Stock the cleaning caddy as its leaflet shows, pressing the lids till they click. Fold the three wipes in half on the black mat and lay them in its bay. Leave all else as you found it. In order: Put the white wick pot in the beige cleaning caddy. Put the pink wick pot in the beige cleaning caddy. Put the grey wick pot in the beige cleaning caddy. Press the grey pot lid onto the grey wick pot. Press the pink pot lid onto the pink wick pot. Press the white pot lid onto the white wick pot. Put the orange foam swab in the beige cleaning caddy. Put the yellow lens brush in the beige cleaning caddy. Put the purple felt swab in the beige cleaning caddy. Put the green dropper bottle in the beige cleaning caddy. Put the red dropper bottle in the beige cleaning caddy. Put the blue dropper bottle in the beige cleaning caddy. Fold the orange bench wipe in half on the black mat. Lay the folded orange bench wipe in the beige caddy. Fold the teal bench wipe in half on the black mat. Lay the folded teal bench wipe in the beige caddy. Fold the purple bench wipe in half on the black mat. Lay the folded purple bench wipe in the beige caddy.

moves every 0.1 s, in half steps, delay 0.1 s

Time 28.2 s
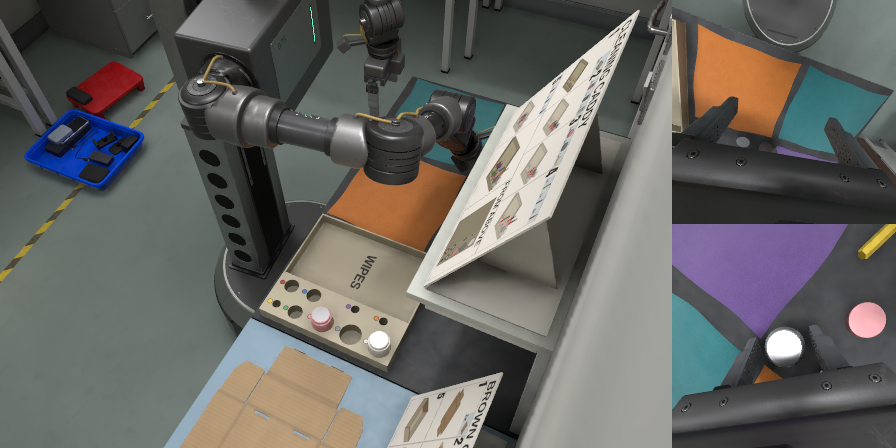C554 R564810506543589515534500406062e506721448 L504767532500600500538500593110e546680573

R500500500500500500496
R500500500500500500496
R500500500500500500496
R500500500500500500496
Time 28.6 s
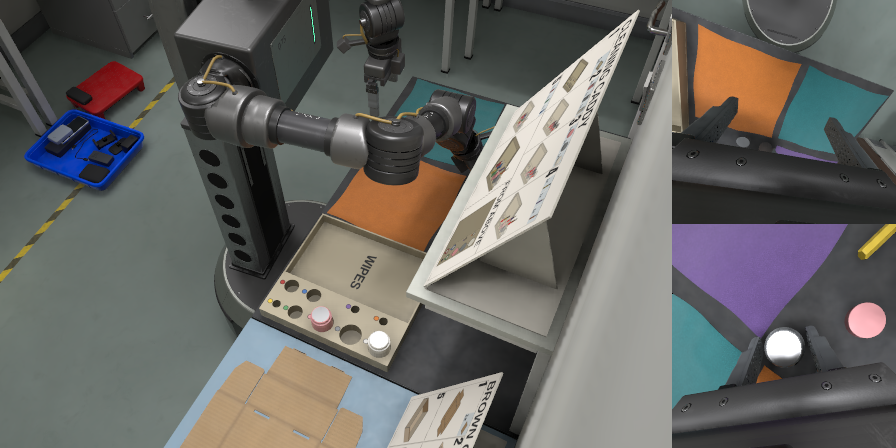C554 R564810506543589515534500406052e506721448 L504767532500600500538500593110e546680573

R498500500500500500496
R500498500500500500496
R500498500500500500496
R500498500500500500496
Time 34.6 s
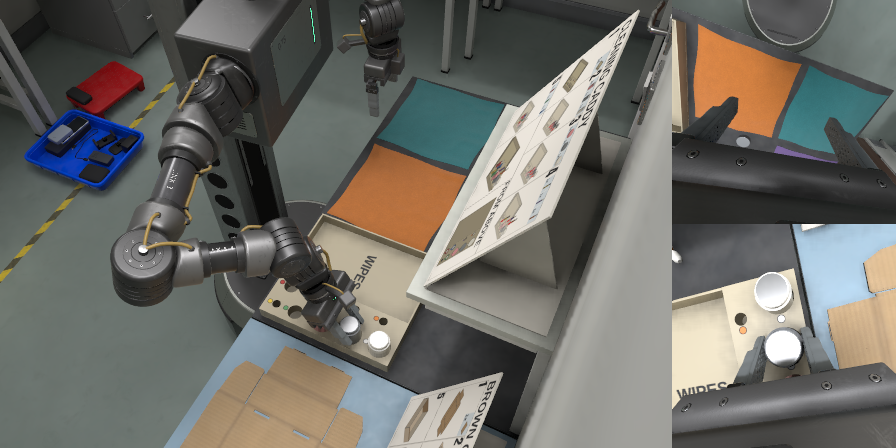C554 R483806403540589479453500412042e404723392 L504767532500600500538500593110e546680574

hold
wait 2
R500500502500500500520
hold
hold
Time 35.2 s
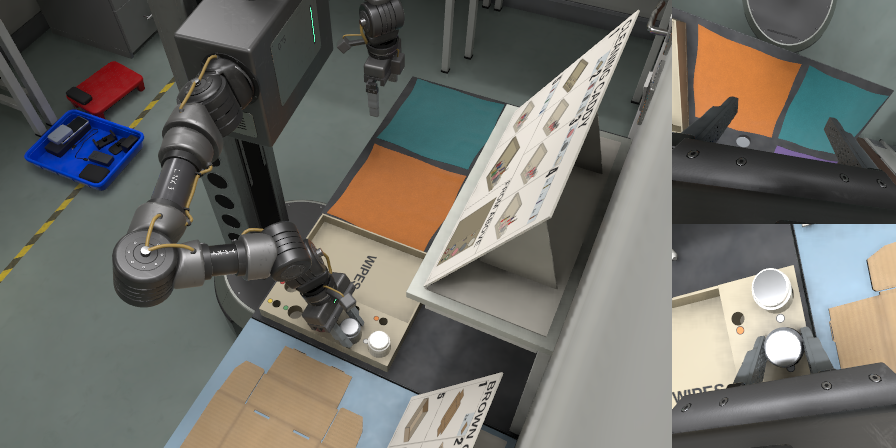C554 R484808403540589479453500412042e404724392 L504767532500600500538500593110e546680574

hold
hold
hold
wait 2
R500488500
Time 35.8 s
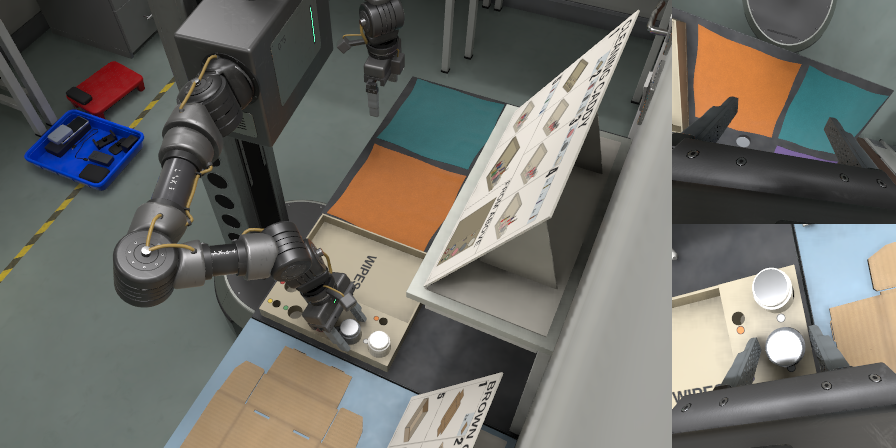C554 R484808403540589479453500411062e404724392 L504767532500600500538500593110e546680574

R500474500
R502456500
R505442505
R517438523500496502500
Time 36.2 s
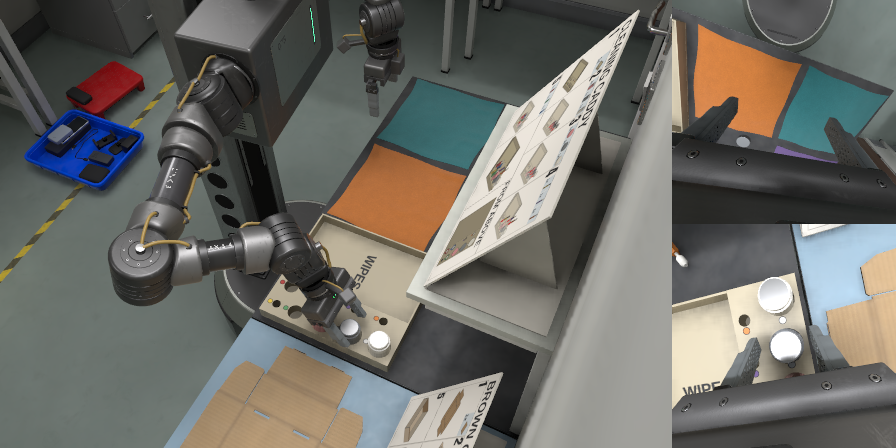C554 R484802403540589479453500411062e403723392 L504767532500600500538500593110e546680574

R531442543501492504500
R545460565501490504500
R549480576501488506500
R551492582503488506500e613454507
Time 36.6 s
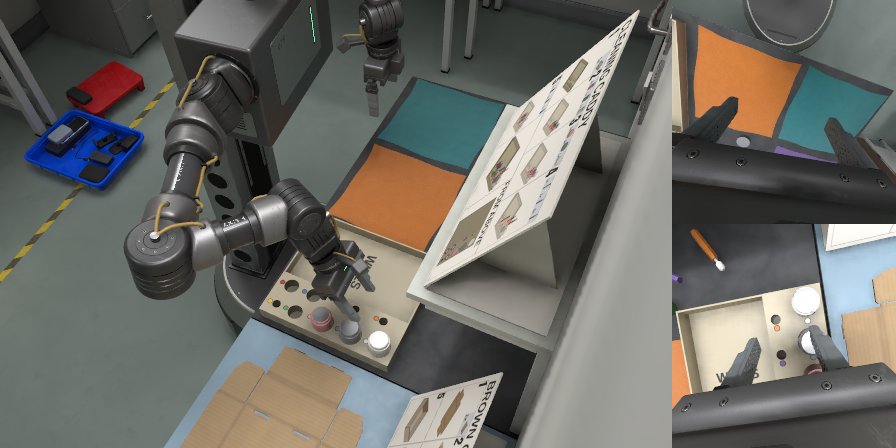C554 R490792413540590482458500409062e413716391 L504767532500600500538500593110e546680573

R553492583503488506500e617452514
R551490584503486506500e617460524
R551490584501486506500
R552490582501486506500
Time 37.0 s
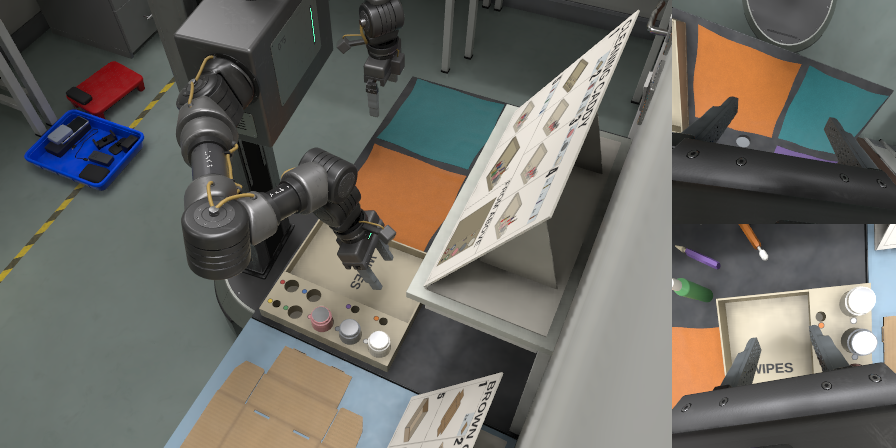C554 R501790430537592487467500406062e437707394 L504767532500600500538500593110e545680573

R552492582503486506500
R552496582503488506500
R554498581503488506500
R556502581501486506500e592484554
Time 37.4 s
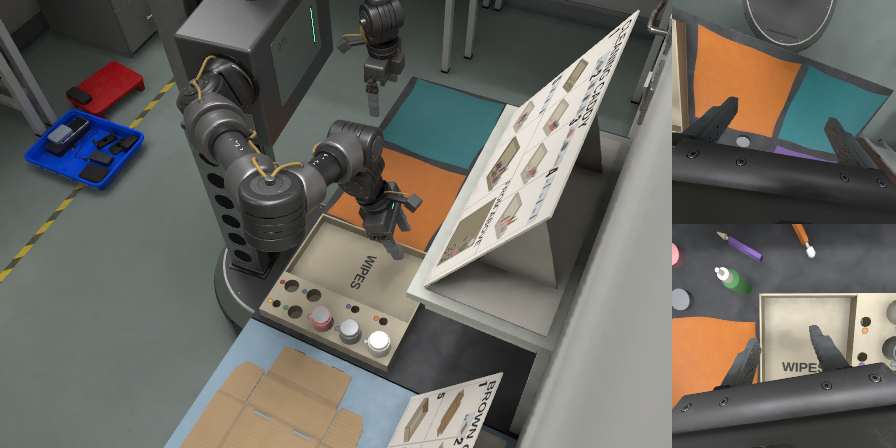C554 R512789447534593491476499403062e459702402 L504767532500600500538500593110e545680574

R556504579501486504500e584490557
R558508578501486504500e581496560
R558510576503486504500e573504559
R560512576503486504500
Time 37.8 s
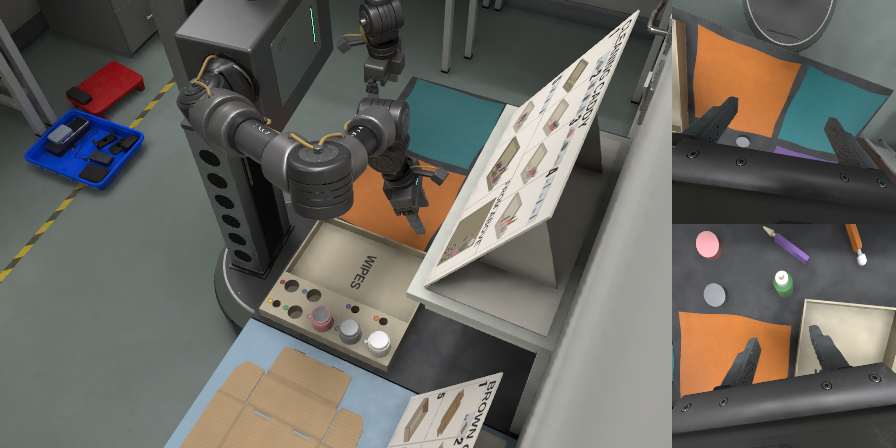C554 R523790463532595495485499401062e477700414 L504767532500600500538500593110e545680573

R557516574501488504500
R559516572501488504500
R558520570501488504500
R557528560500490502500
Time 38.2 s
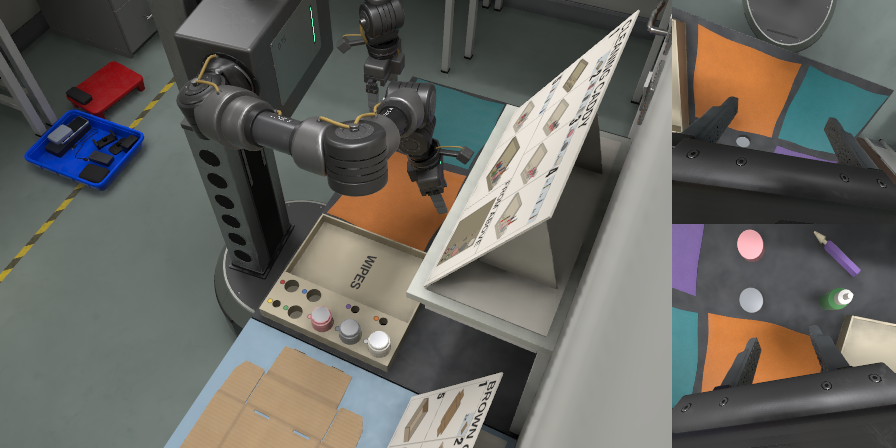C554 R535793478529596498494500400062e491703427 L504767532500600500538500593110e546680573

R550536547500492502500
R545544532
R538550519
R532550510500498498500e519534523
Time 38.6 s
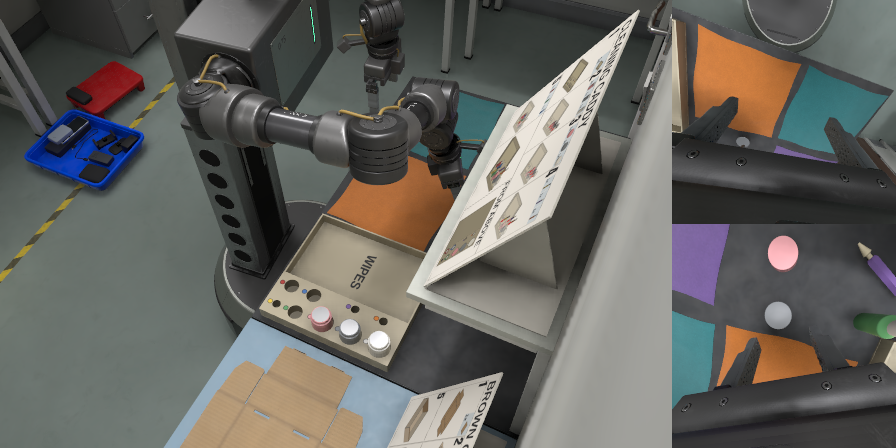C554 R545801487527596499499500400062e500709438 L504767532500600500538500593110e546680573

R528546507
R522536506
R515526503
R509514502
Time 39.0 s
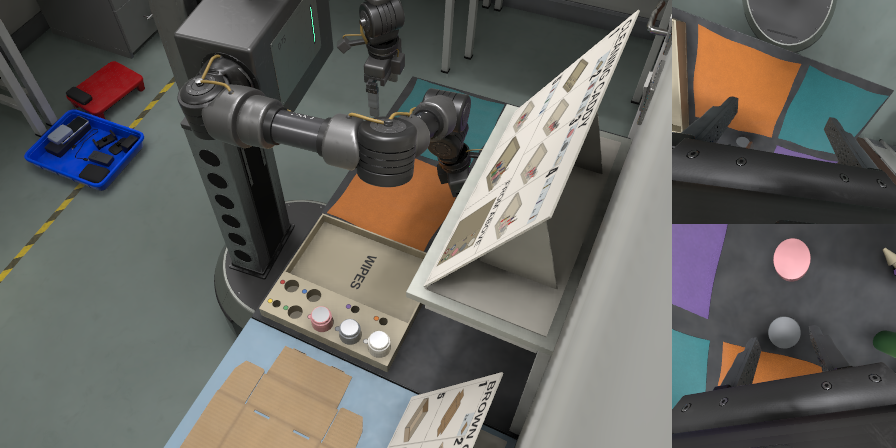C554 R551810489527596499500500400062e503716442 L504767532500600500538500593110e546680573

hold
hold
hold
R500506500
R502514500
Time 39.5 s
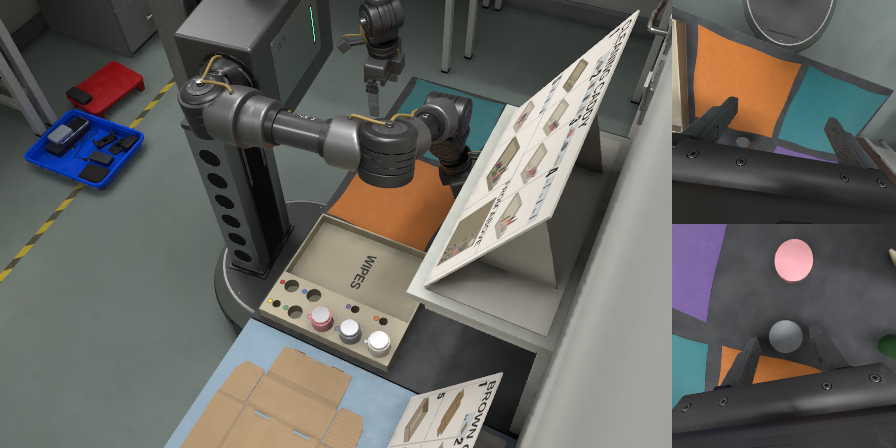C554 R552811489528596500500500400062e503717443 L504767532500600500538500593110e546680573

R502520500
R502522498
R500522498
R502518500
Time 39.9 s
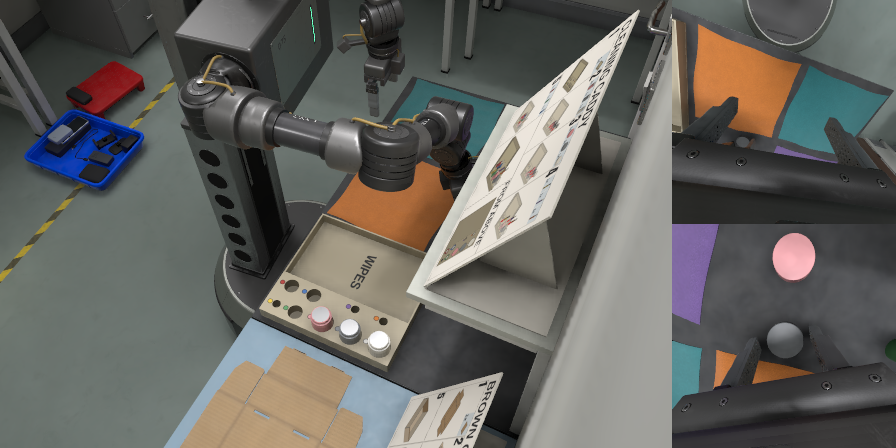C554 R552815489528596500500500400062e504720443 L504767532500600500538500593110e546680573

hold
hold
hold
R500502500500500500494
hold
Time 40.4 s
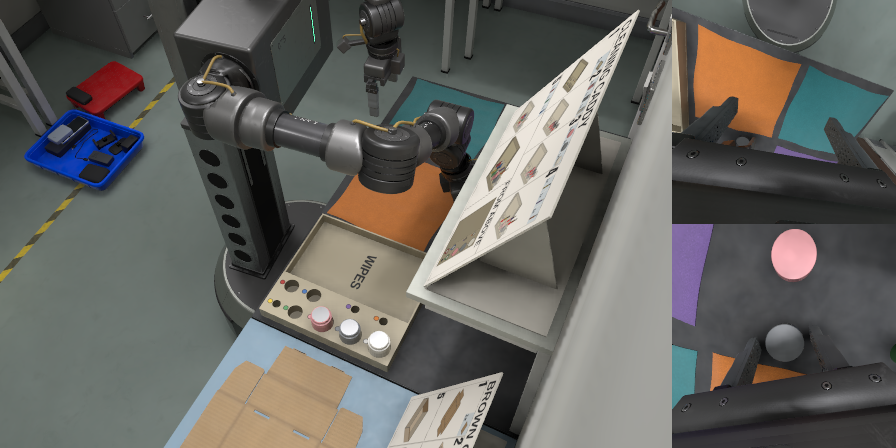C554 R552817489528596500500500400062e504722443 L504767532500600500538500593110e546680573

R500502500500500500494
R500502498500500500494
hold
R500502500500500500494
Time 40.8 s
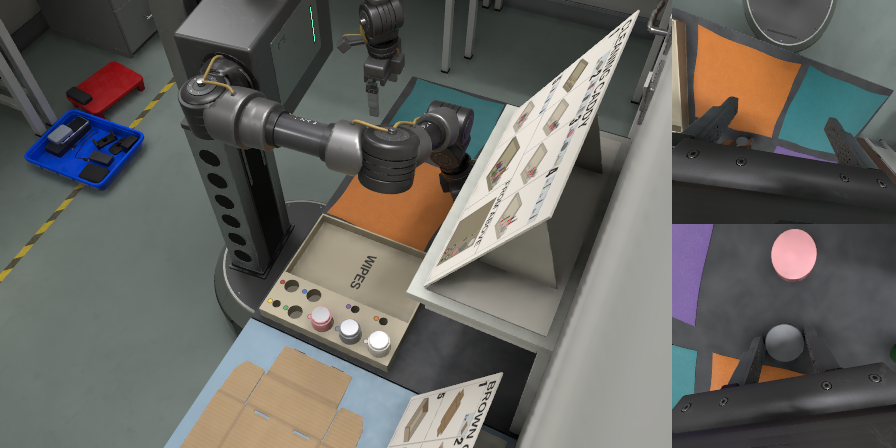C554 R552817489528596500500500400050e504722443 L504767532500600500538500593110e546680573

hold
R500502500500500500494
hold
R500502500500500500494
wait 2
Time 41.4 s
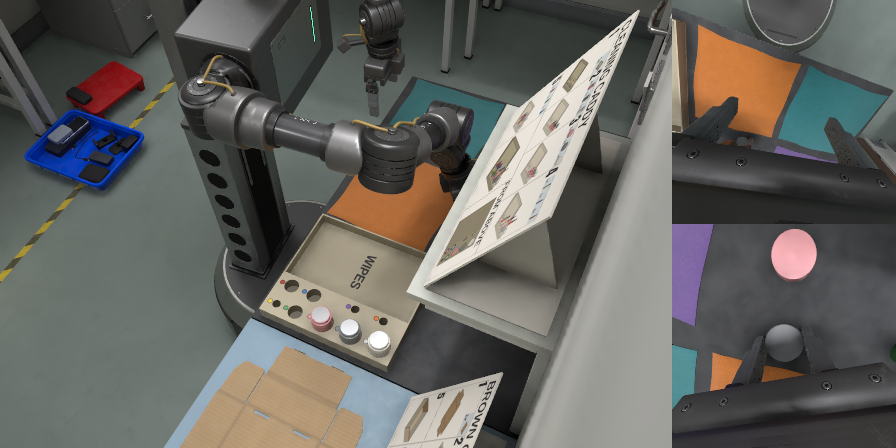C554 R552817489528596500500500400045e504722443 L504767532500600500538500593110e546680573

R498492500
R494478499
R490458500
R485444499
R473434489500502500500
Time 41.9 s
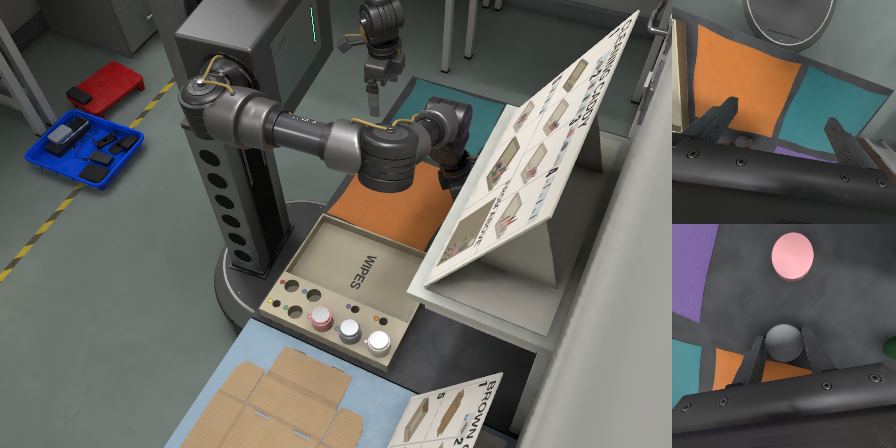C554 R551813489528596500500500400045e503719442 L504767532500600500538500593110e546680573

R461432477500504502500
R446442464500508502500e465448458
R438454451500510502500e458454449
R432466444500510500500
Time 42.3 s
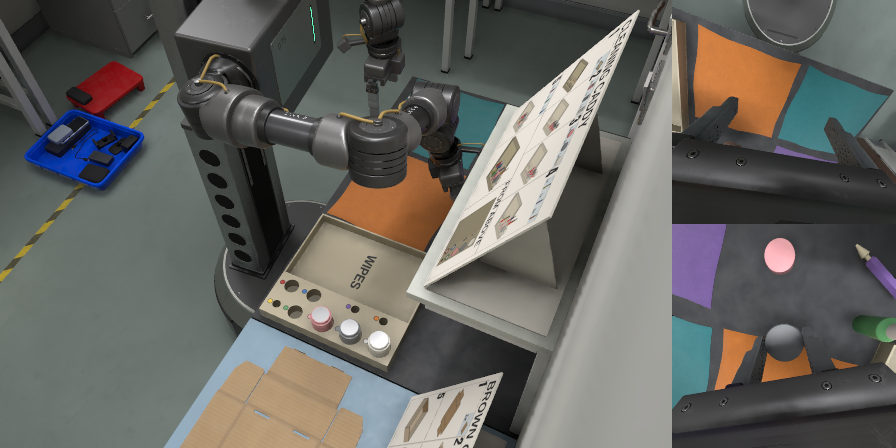C554 R544800484528596499497500400045e498709436 L504767532500600500538500593110e546680574

R432470442500510500500
R435476437500510500500
R438480433500512502500
R441486428498512502500
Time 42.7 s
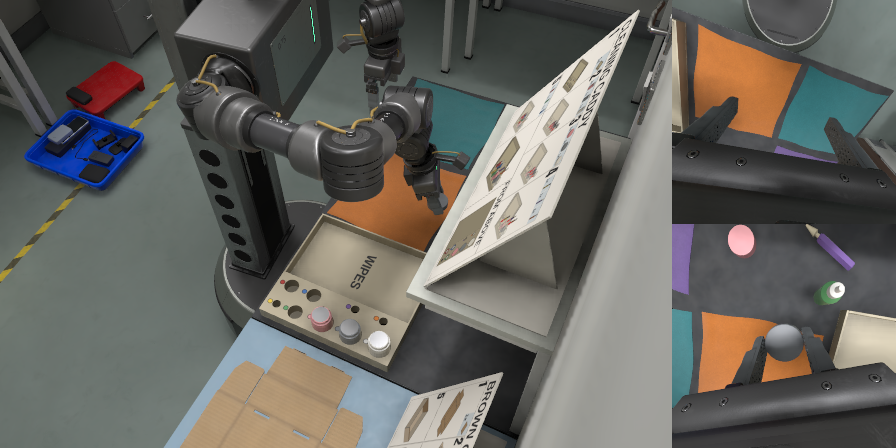C554 R530793473528596498490501401045e488703424 L504767532500600500538500593110e546680573

R442492424498512502500
R446496423500512500500e429498447
R450498420500514500500e422498446
R450500420500514500500e419504449
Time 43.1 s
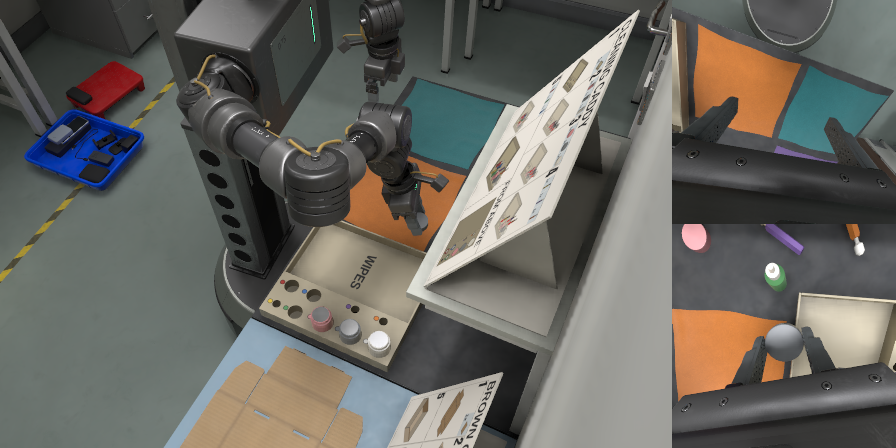C554 R518791457527596495481500402045e474702411 L504767532500600500538500593110e546680574

R450500420500514500500
R450500422500512500500
R448500420498512502500
R446500421498512502500
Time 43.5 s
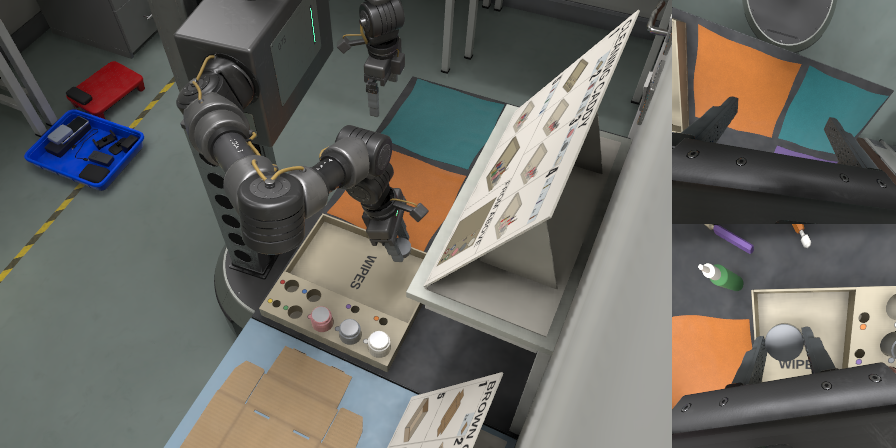C554 R508791441527596493472501404045e456704401 L504767532500600500538500593110e546680574

R446500423500514500500
R446500423500514500500e403518474
R446500423500512500500e402516480
R446500423500512500500e404520486
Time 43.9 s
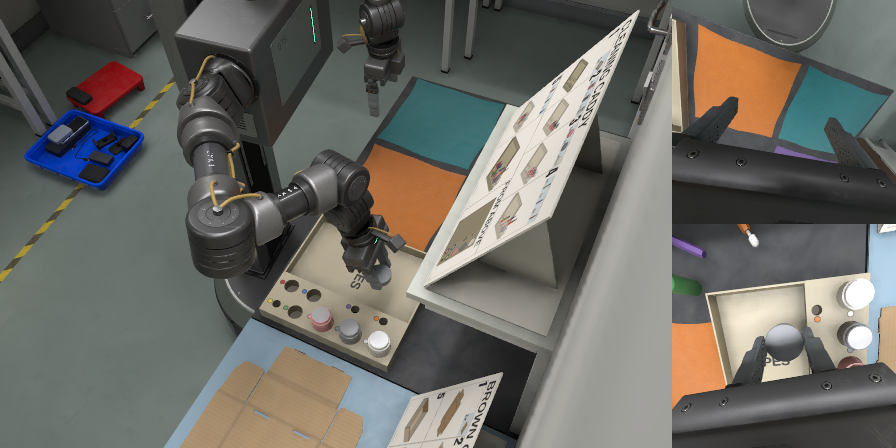C554 R497791425526596490463500407045e436708394 L504767532500600500538500593110e546680574

R447502425498512500500e408528489
R448506431498510500500e418526496
R456510441498508500500
R472520461500506500500
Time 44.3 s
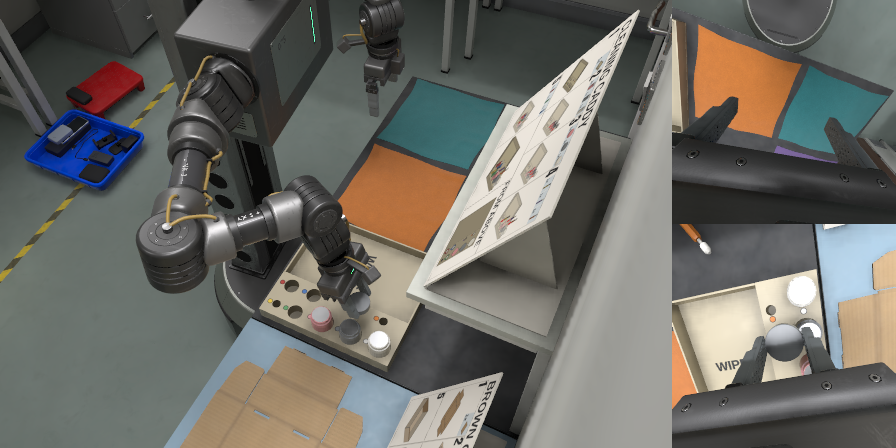C554 R486792409525596488456500410045e417713391 L504767532500600500538500593110e546680574

R486530480
R497532494
R500526500
R500514500
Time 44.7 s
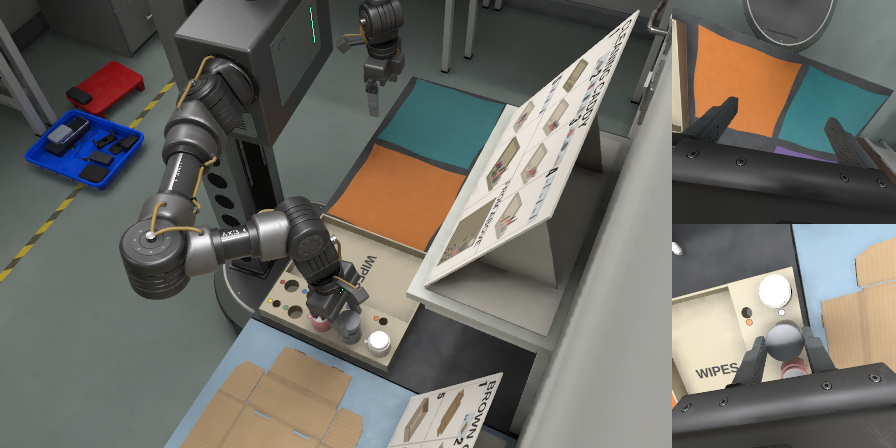C554 R483797404524596488454500411045e411717391 L504767532500600500538500593110e546680574

hold
hold
hold
hold
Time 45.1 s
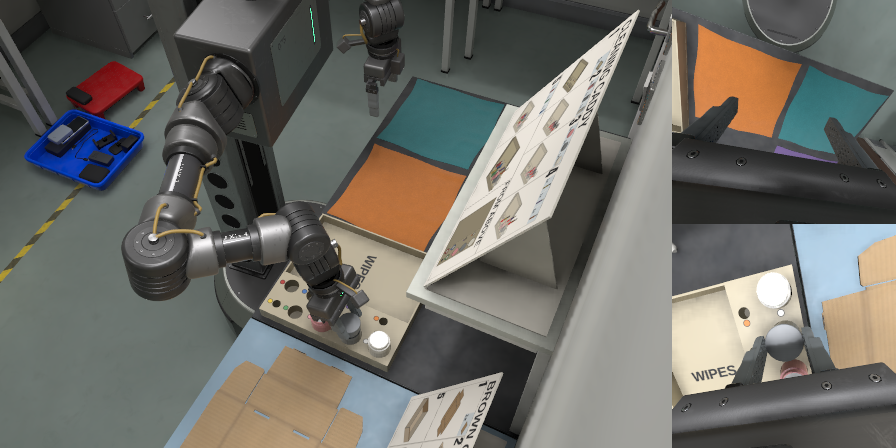C554 R482799404524596487454500411045e411717391 L504767532500600500538500593110e545680574

hold
R500506502
R500510502
R500512502
R502512500
R502510500
